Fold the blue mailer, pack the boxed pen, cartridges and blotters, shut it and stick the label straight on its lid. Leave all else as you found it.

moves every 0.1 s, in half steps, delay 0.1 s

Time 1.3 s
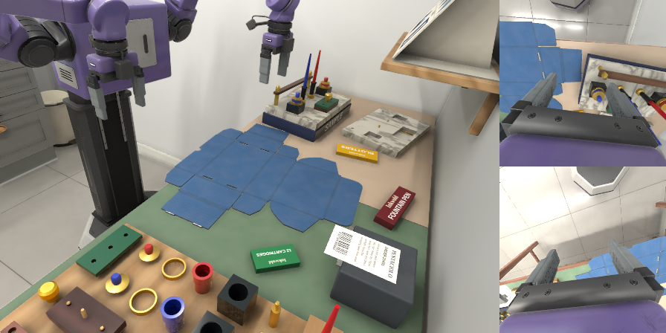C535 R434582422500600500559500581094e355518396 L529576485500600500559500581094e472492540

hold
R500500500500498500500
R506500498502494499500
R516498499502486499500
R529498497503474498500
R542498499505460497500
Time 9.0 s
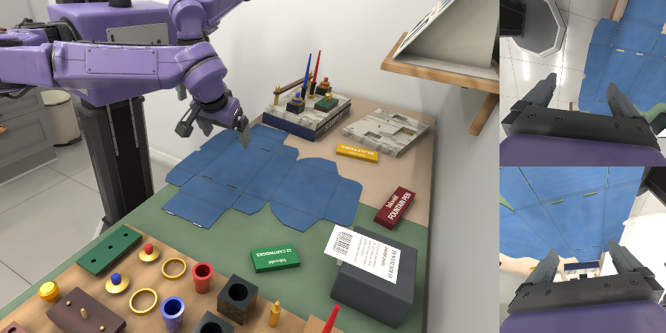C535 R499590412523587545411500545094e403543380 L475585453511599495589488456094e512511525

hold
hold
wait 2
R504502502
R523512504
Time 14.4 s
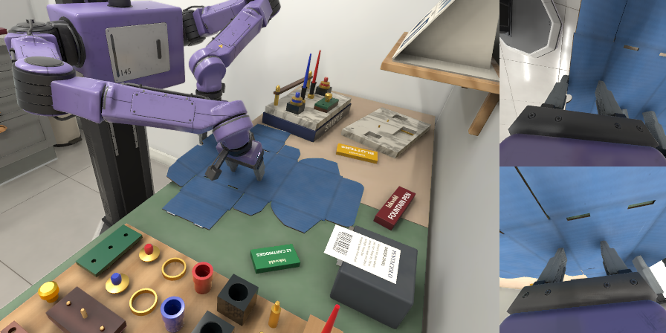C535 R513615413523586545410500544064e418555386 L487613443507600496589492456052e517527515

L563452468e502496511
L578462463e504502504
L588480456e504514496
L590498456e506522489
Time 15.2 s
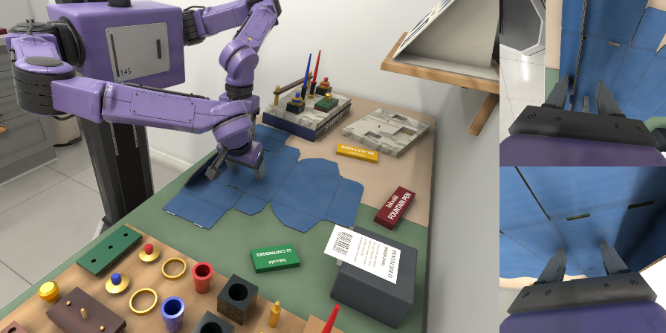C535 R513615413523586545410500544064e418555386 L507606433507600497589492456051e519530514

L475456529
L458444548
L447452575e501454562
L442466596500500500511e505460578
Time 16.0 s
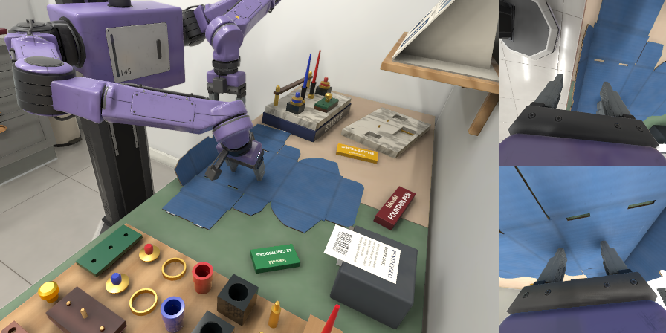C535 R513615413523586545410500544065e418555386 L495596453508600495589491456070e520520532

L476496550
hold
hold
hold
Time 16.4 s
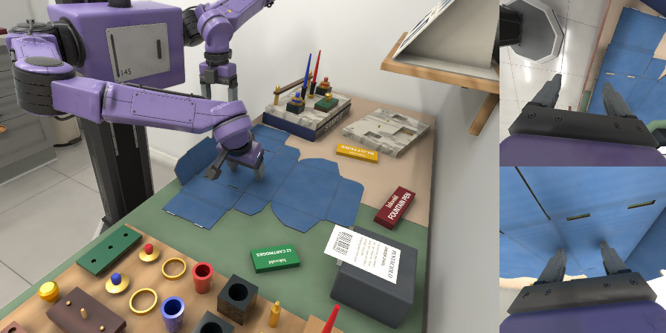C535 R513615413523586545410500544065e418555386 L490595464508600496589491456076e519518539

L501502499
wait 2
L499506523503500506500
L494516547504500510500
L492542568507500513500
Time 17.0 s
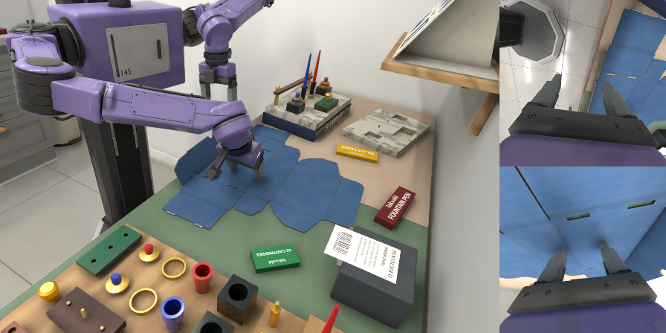C535 R513615413523586545410500544065e418555386 L490595464508600497589492456076e519518540

L495570568507500513500e524548546
L510584543e525552523
L527578511503500506500
L546552484
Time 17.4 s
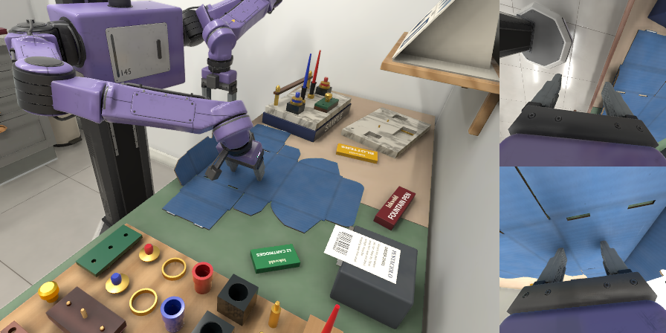C535 R513615413522586545410500544065e417555386 L489604475501600500590499456076e523525547

L558528468
L562510461
L559512452
L544512442e506514456
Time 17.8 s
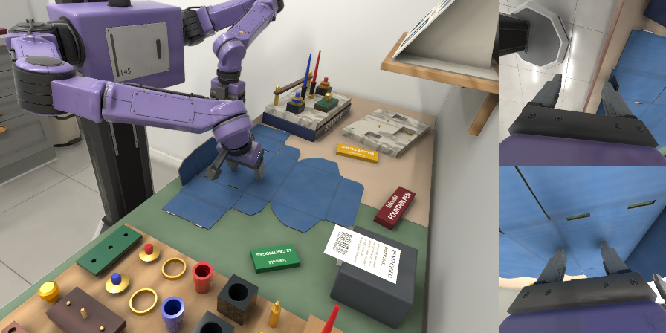C535 R513615413523586545410500544065e418555386 L496609472501600499590499456076e524528547

L526514429
L501514422
L483514415
L469514420
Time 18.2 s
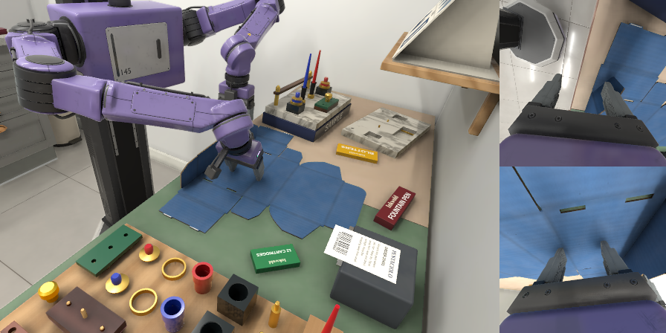C535 R512615413522587544410500544065e418555386 L502609463502600499591498458076e525529539

L465518431
L482510451
L501504469501502504464e499514473
L515500483500502503500e503512492
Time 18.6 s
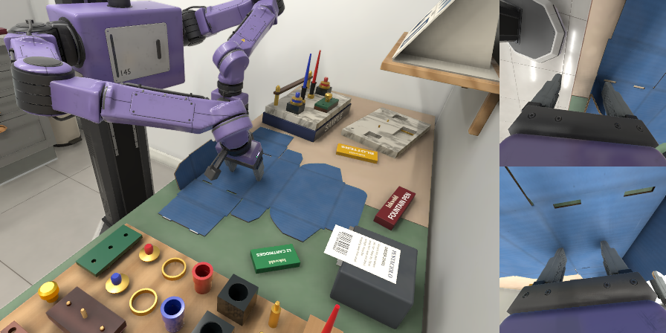C535 R512615413522586545410500544065e417555386 L497610452501600500590499456076e522528527

L516502491500500503460
L516502493500500500481
L514506495501500501490
L510506496501502501490
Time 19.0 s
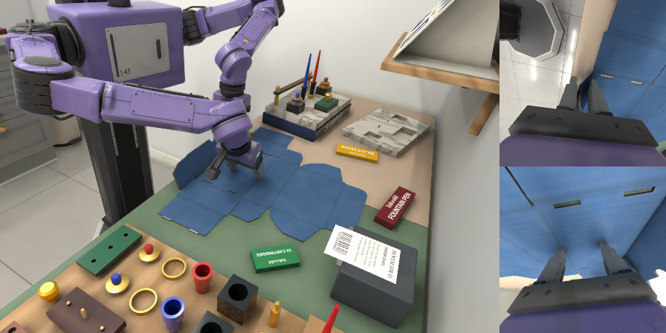C535 R512615413522587545410500544065e417555386 L499610449500600500590499456023e523529526

L503508500503502503491
L499508501503502503492
hold
hold
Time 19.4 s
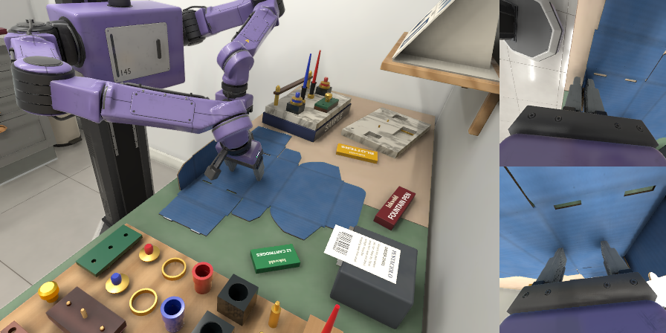C535 R512615413522586545410500544066e417555386 L501609448502600499590498456012e523529526

hold
L496510504503502506490
hold
L494508505
L491504508503502506521
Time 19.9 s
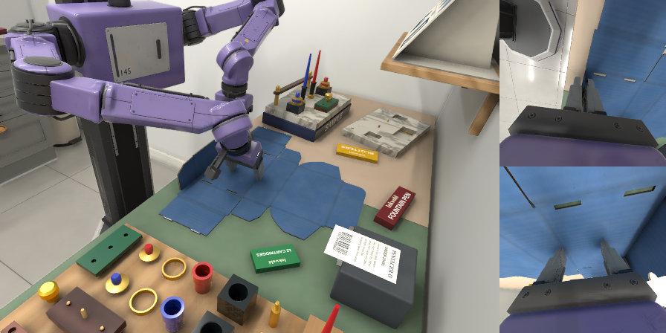C535 R512615413522586545410500544066e417555386 L501609448502600499590497456011e523529526

L490492510
L497472506501502504524
L504436502
L513410502500496503500e488462525
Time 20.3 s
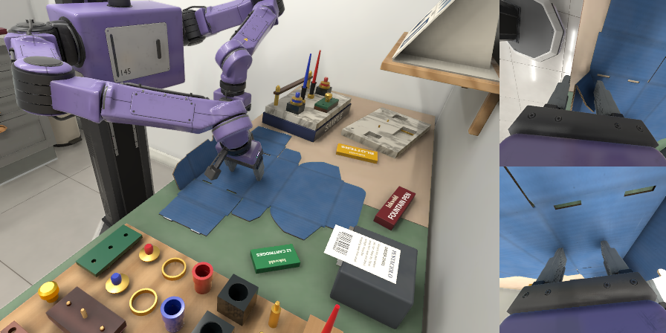C535 R512615413522586545410500544066e417555386 L499608450501600500590499456055e523528527

L537410498496474501500e490464534
L562432496492446500500e493472537
L588464491487422501500e496482537
L602488489486408500500e498488532
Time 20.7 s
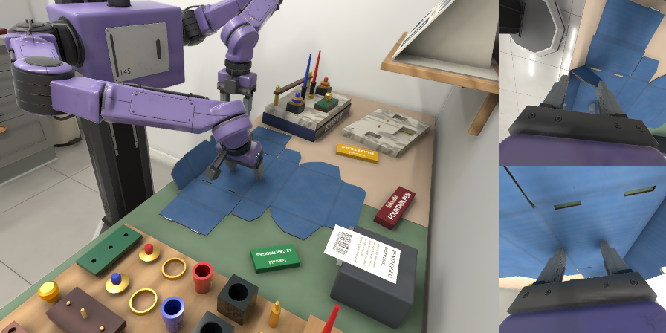C535 R512615413522586545410500544066e418555386 L503594450500600497594499466055e521523532

L609500488483402499500e499492525
L609504488483400499500e498492518
L604504490484406498500e498492513
L591506491484418498500
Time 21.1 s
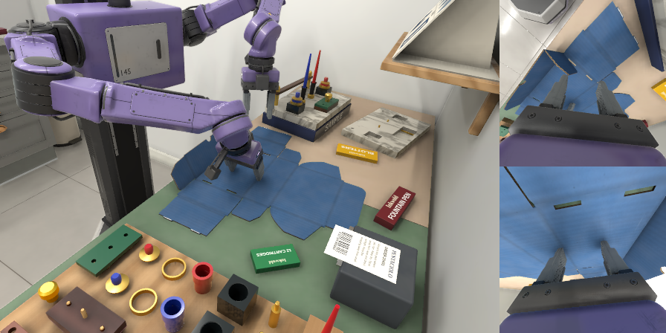C535 R512615413522586545410500544066e417555386 L520592448504599489598498520055e521521536

L562506493490446498500
L536504494
hold
L506502497500498500500
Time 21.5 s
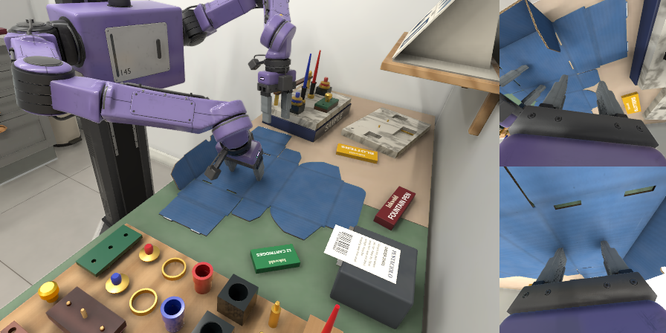C535 R512615414522586545410500544066e417555386 L531592448510598485584500555055e520520537

hold
L504504499
L513514496501492504500
L529530490504476510500
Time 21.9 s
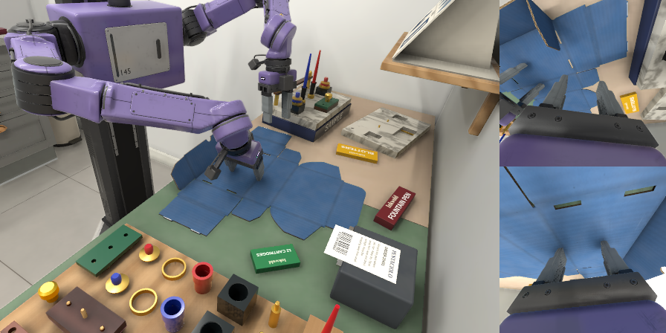C535 R512615414522586545410500544066e417555386 L531592448510598485583500556055e520520537

L549552484505454517495
L567572478506434524500e510542438
L571586477506430527500
L562592478506440524500
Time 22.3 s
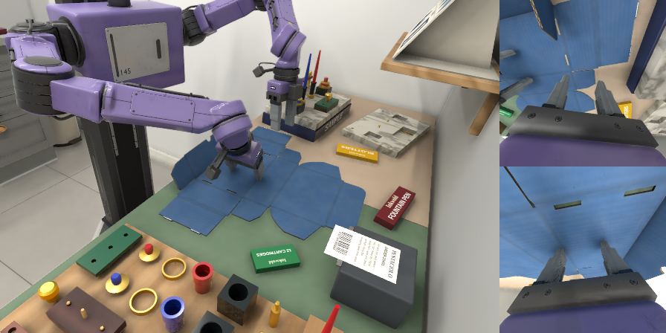C535 R512615414522586545410500544066e417555386 L537599446505599489570504572050e521522531

L543588481504460516500
L523580487503478509500
L509560489
L500536489
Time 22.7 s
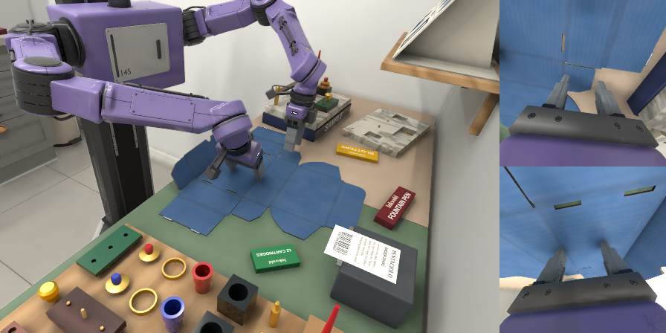C535 R512615414522586545410500544066e417555386 L545613443496600492546509588050e522531522

L496516484
L495508480
L495502480
L496494484e500502497
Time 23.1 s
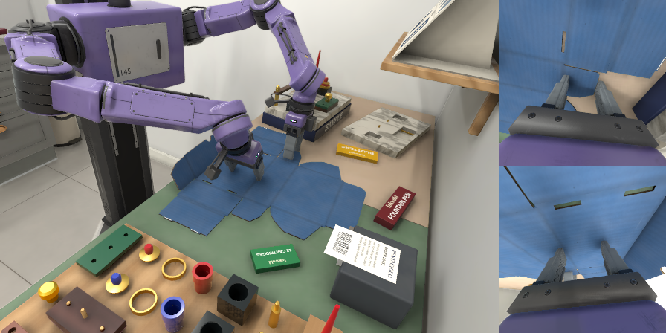C535 R512615414522587545410500544066e418555386 L545616441496600493545508589051e522533519

L495484483e500498503
L494470481
L491462478
L487458471
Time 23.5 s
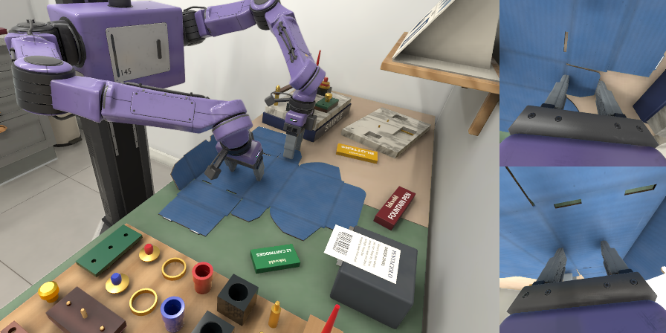C535 R512615413522587545410500544066e417555386 L545614441497600494545507589052e522533519

L484462466
L480466458
L477474453
L476482448
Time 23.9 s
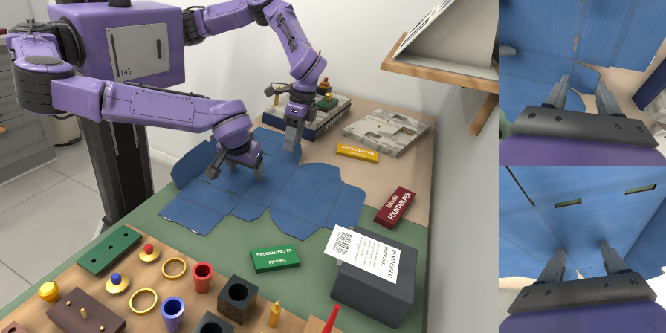C535 R512615413522587544410500544066e417555386 L543607437497600494545507589052e520530517

L475492444
L473504443
L472518438e486522459
L469534435e486532453
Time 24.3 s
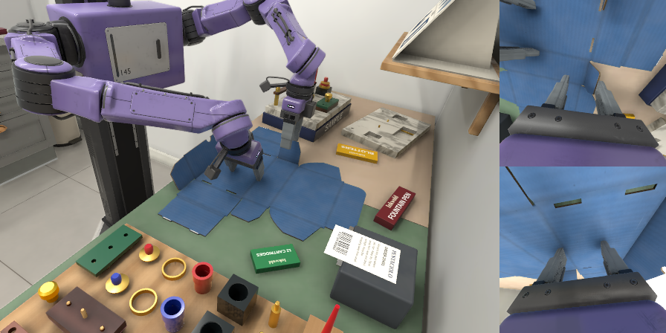C535 R512615413522587545410500544066e418555386 L539601430497600494545507589050e517529511

L471552437
L473570443
L481582457
L492582471
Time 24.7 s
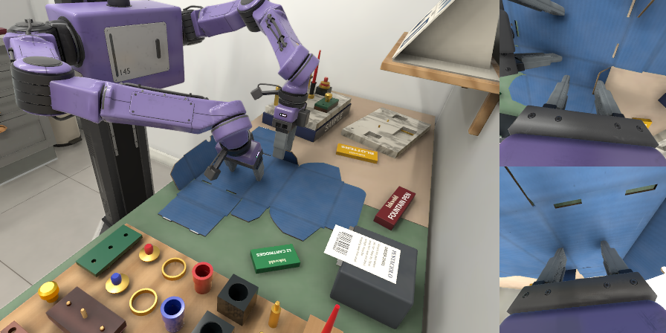C535 R512615413523586545410500544066e418555386 L533605419497600493545507589050e513534502

L498542483
L499498496
L500452511
L501416530e511442544
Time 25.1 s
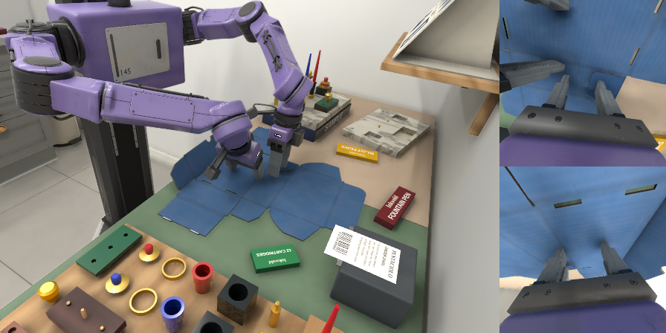C535 R512615413522586545410500544066e417555386 L532614416496600493545508589050e512539498

L499406542e514434558
L496414548e514438564
L495438541
L498466527
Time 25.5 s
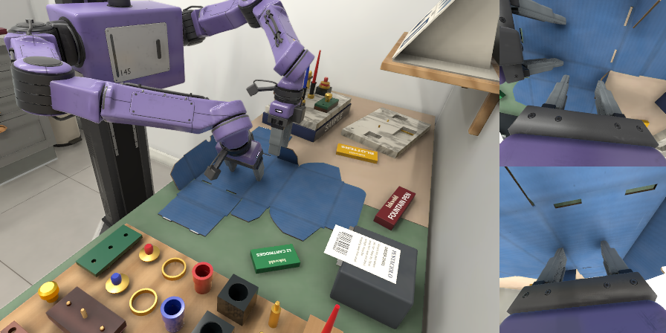C535 R512615413522586545410500544066e417555386 L531599422496600492545509589050e514529506

hold
hold
hold
hold
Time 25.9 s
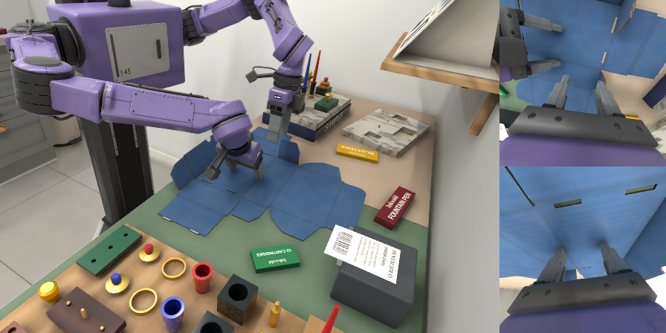C535 R512615413522586545410500544066e417555386 L530595426496600492545509589050e514525510

hold
L506504497
L506506497
hold
hold
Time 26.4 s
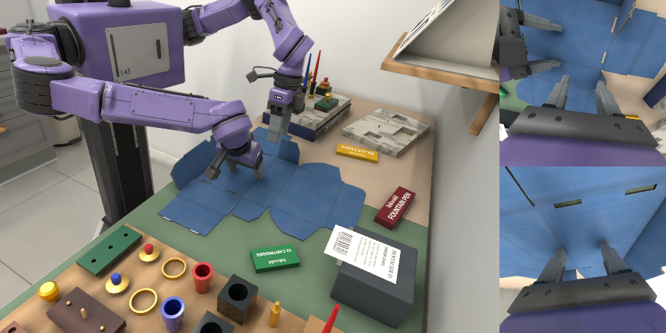C535 R512615413522586545410500544066e417555386 L530595426496600492545509589050e514525510

hold
R503492500e497500497 L487506498496524493500
R500458497e493484496 L468510498491548484511
R495408491e487464493 L445512500487574477500
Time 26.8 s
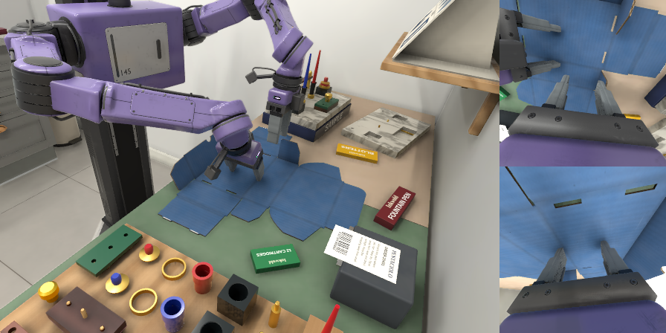C535 R512615413522587545410500544066e417555386 L529596426497600492550509586050e514525510

R482370484 L431512502484586474514
R441380473 L422520502482592473500
R402414457 L426536501482588473514e519510529
R369450445 L448570500486566480500e521528513
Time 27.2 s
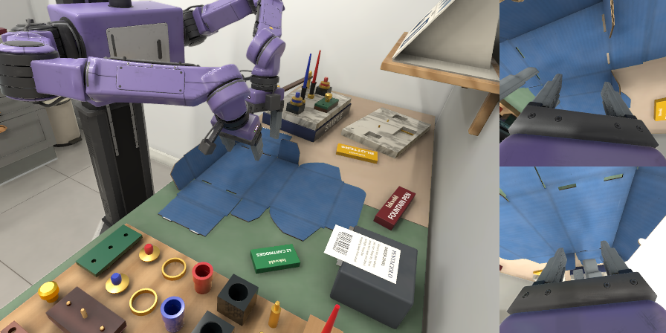C535 R507596410522587545410501544066e413548384 L519598426506598481585505552087e516522516

R353470440499500501500 L468596498492538488500e519542496
R344486451490500507500 L487594498e513542485
R341500471476500515500 L494576500
R342516498455500526500 L500554503500502500500
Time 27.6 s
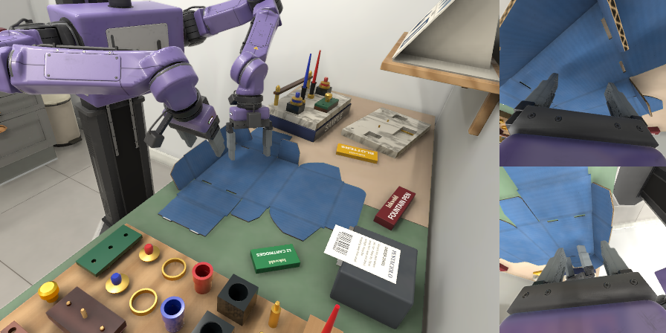C535 R484591401522588542411501545066e391545377 L513612425508597475595500530088e519528517

R347530521438502534510e422468505 L500542503
R366534530437502535500e455470507 L500528503
R395534525444502531500e479476506
R436524514464502520500
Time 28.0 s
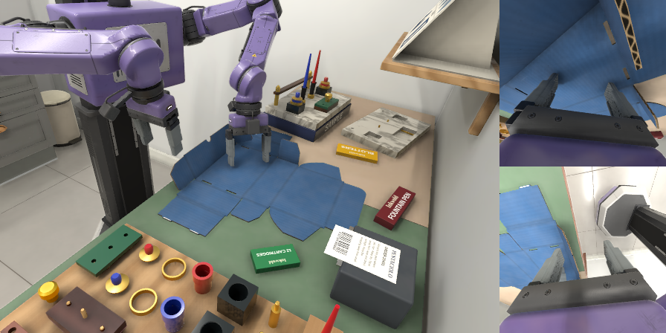C535 R459595404507599512411501546076e375540377 L513615425508596474595500530088e520530516

hold
hold
hold
hold
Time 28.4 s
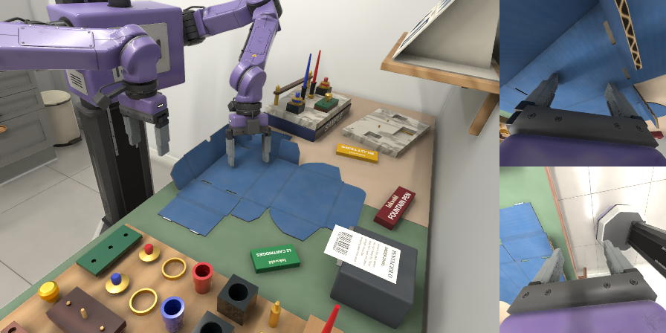C535 R453597406501600500411501546076e374538377 L513615425508596474595500530088e520530516

hold
hold
hold
R506504497
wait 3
R504528496
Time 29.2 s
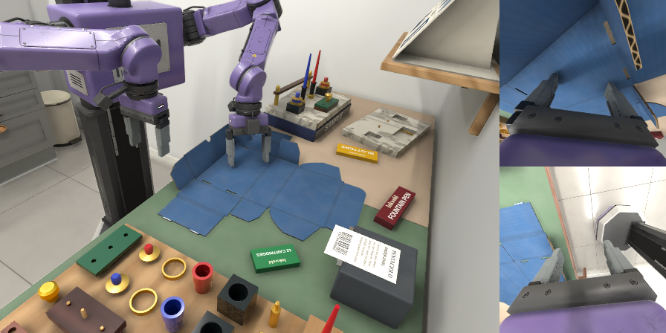C535 R453597406501600500411501546076e374538377 L513615425508596474595500530088e519530516

R509552495500500503500
R519574491
R533574483
R549554476
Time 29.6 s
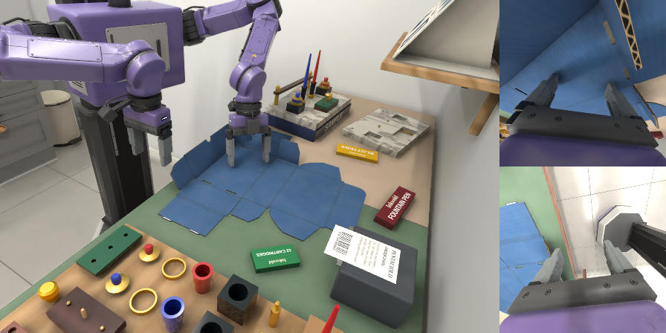C535 R455605405499600500411500546076e376540377 L513615425508596474595500530088e520530516

R562530469e548510499
R572510471e557506502
R574510477500500500500e562506505
R575512495e568504508
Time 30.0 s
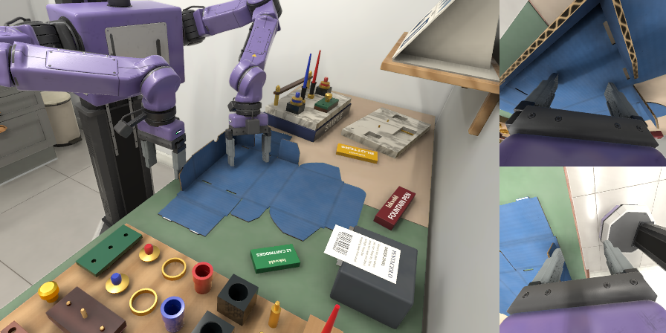C535 R464609400501600499411501546075e384542377 L513615425508596474595500530088e520530516

R572514518
R562514540
R552514558
R540512566
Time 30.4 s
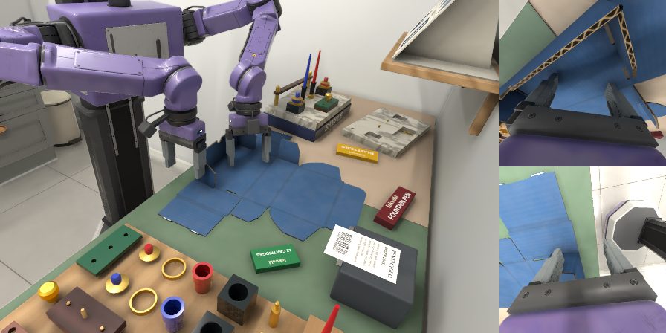C535 R475609403501600499411502546076e394541378 L513615425508596474595500530088e520530516

R535504560
R530500538e538498514
R526502514501500501465
R523502498
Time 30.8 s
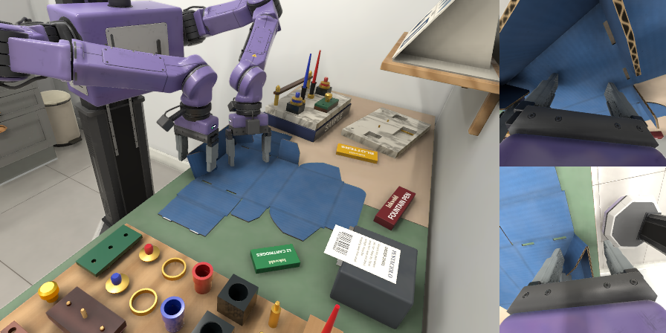C535 R480610412500600499411500546073e404540381 L513615425508596474595500530088e519530516

R517502492500500500463
R516502491500500500500
R514502492500500500490
R512504492500500500490
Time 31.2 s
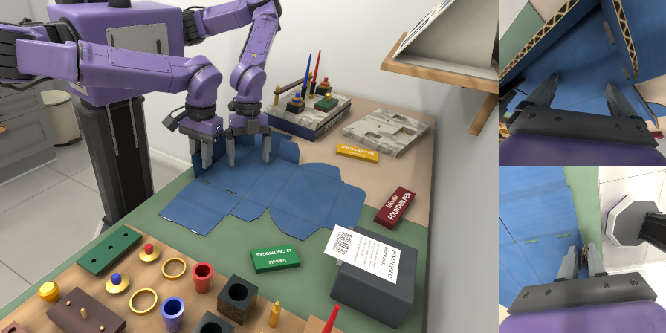C535 R483610412500600499411500546014e406540382 L513615425508596474595500530088e519530516

R500502500500500500493 L504504496500500500500
hold
hold
hold
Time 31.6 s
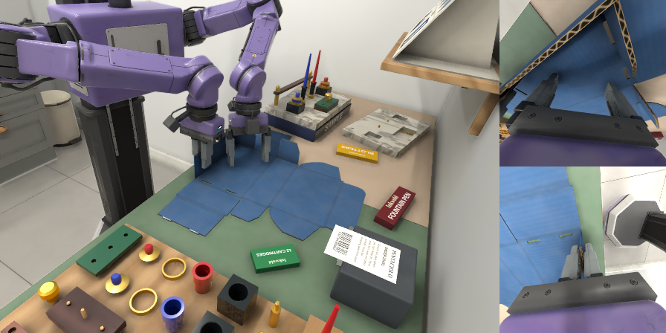C535 R483610411500600499412501547012e406540382 L513615425508596475595500530088e519530516

hold
R500502500503498503500 L503514497
R501504499 L503522497
L503524497
hold
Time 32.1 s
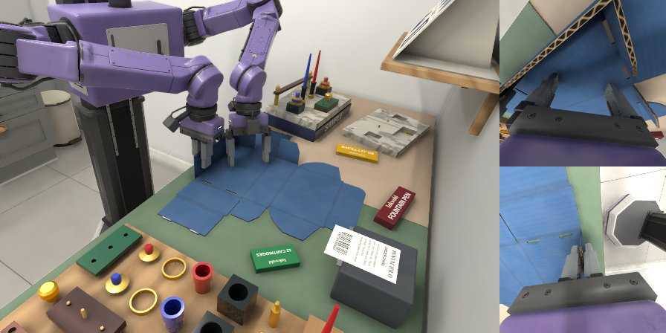C535 R483610411500600499412501547012e406540382 L513615425508596474595500530088e519530516

R499502499
R497498500503498503519
R496488498
R496472496501498501535
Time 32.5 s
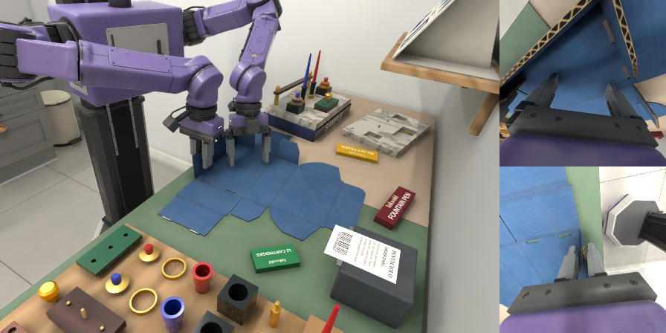C535 R483610412500600500411500546032e406540382 L513615425508596474595500530088e519530516

R500438492
R505412487503504500500e487460507
R524412470503526497500e491462508
R541434450507554493500e500474508
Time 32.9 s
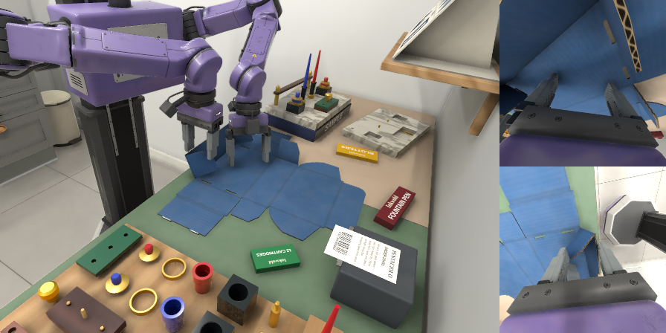C535 R483599411500600500412500547055e405536383 L513615425508596474595500530088e519530516

R559468431507578490500e508486509
R567490423509592486500e513494507
R573500417509598486500e520498509 L503524497
R573504417508600485500e524500511
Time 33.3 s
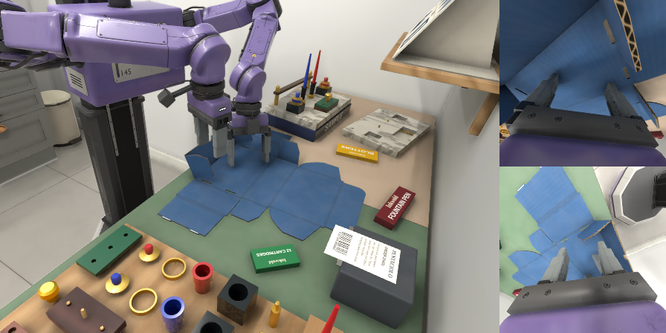C535 R491592401507600503440501580055e405532384 L513615425508596474595500530088e519530516

R569506421509594486500e528500512
R561506431507582487500e525502512
R542506452505556490500
hold
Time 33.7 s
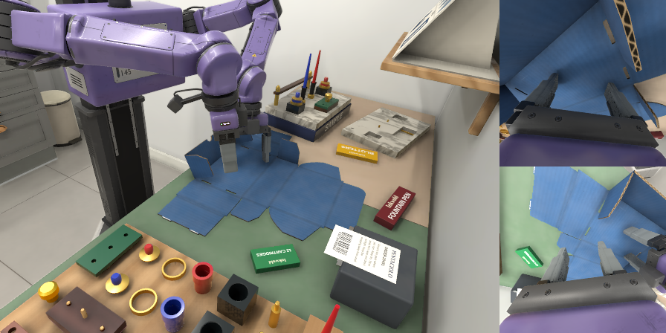C535 R502592389515599502487500599055e409532386 L513615425508596474595500530088e519530516

hold
hold
hold
hold
hold
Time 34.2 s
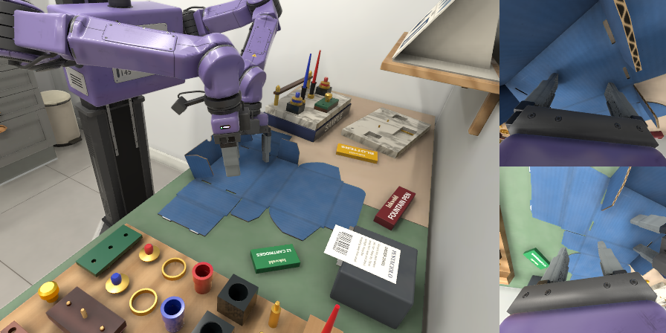C535 R503593387517598501495500600055e410532387 L513615425508596474595500530088e519530516

R503504494
hold
R504506493
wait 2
R503504497
hold
R507512490501510499500
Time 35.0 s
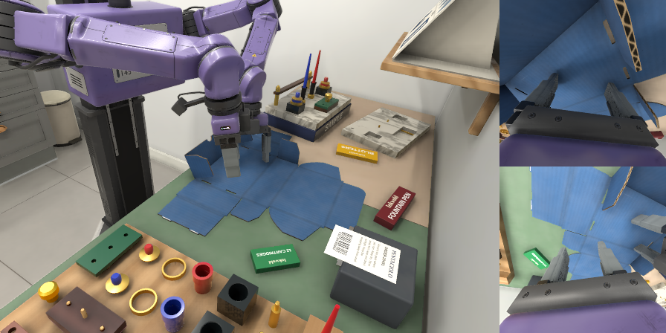C535 R503593387517598501495500600055e411533387 L513615425508596474595500530088e519530516

R516528476504528496500 L503526497
R528550460506548492495
R538568447509566486500e518528499
R541580445509570486500e523534501
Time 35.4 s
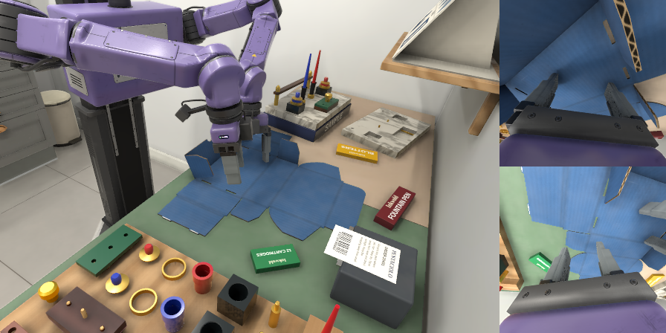C535 R506597383520598500512498599050e411533387 L513615425508596474595500530088e519530516

R535586453507560487500e521540499
R526584470506542492500
R516576485
R511558498
